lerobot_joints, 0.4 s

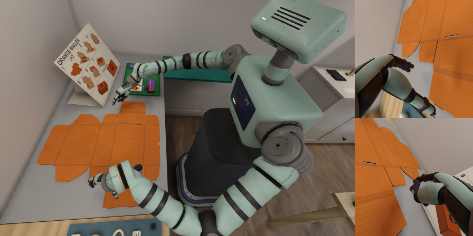R joints 44 50 -33 86 72 -50 13, 621 -232 809, 18 10 -98, 84 50 21, 0, tips 27 65 79, 24 92 102, 5 34 54. L joints 48 39 -25 88 63 -88 24, 616 239 829, 5 26 -96, -87 49 9, 81, tips 13 10 103, 18 -89 104, 3 -90 105. Torso joints 206. Base. Camera 454 410 1486, -16 -61 -78, -99 7 14
{"right_j1.pos": 43.8, "right_j2.pos": 49.6, "right_j3.pos": -33.1, "right_j4.pos": 86.3, "right_j5.pos": 71.7, "right_j6.pos": -50.5, "right_j7.pos": 13.0, "right_grip.pos": 0, "right_thumb_x.pos": 27.5, "right_thumb_y.pos": 65.4, "right_thumb_z.pos": 79.1, "right_index_x.pos": 23.8, "right_index_y.pos": 92.0, "right_index_z.pos": 102.3, "right_middle_x.pos": 4.8, "right_middle_y.pos": 33.6, "right_middle_z.pos": 54.0, "left_j1.pos": 47.8, "left_j2.pos": 38.8, "left_j3.pos": -24.7, "left_j4.pos": 88.1, "left_j5.pos": 62.7, "left_j6.pos": -88.4, "left_j7.pos": 23.6, "left_grip.pos": 100, "left_thumb_x.pos": 12.7, "left_thumb_y.pos": 10.4, "left_thumb_z.pos": 103.3, "left_index_x.pos": 17.8, "left_index_y.pos": -89.0, "left_index_z.pos": 104.3, "left_middle_x.pos": 3.5, "left_middle_y.pos": -89.5, "left_middle_z.pos": 105.2, "t1.pos": 206.3, "forward.pos": 0.0, "left.pos": 0.0, "turn_left.pos": 0.0}

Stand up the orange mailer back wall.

{"right_j1.pos": 45.5, "right_j2.pos": 53.6, "right_j3.pos": -34.7, "right_j4.pos": 90.7, "right_j5.pos": 71.0, "right_j6.pos": -49.8, "right_j7.pos": 17.4, "right_grip.pos": 0, "right_thumb_x.pos": 28.1, "right_thumb_y.pos": 65.0, "right_thumb_z.pos": 78.9, "right_index_x.pos": 23.7, "right_index_y.pos": 91.9, "right_index_z.pos": 102.3, "right_middle_x.pos": 5.0, "right_middle_y.pos": 33.1, "right_middle_z.pos": 54.2, "left_j1.pos": 49.9, "left_j2.pos": 43.5, "left_j3.pos": -27.3, "left_j4.pos": 92.4, "left_j5.pos": 65.4, "left_j6.pos": -88.6, "left_j7.pos": 28.0, "left_grip.pos": 100, "left_thumb_x.pos": 12.7, "left_thumb_y.pos": 10.3, "left_thumb_z.pos": 103.3, "left_index_x.pos": 17.8, "left_index_y.pos": -89.0, "left_index_z.pos": 104.3, "left_middle_x.pos": 3.5, "left_middle_y.pos": -89.5, "left_middle_z.pos": 105.2, "t1.pos": 174.3, "forward.pos": 0.0, "left.pos": 0.0, "turn_left.pos": 0.0}
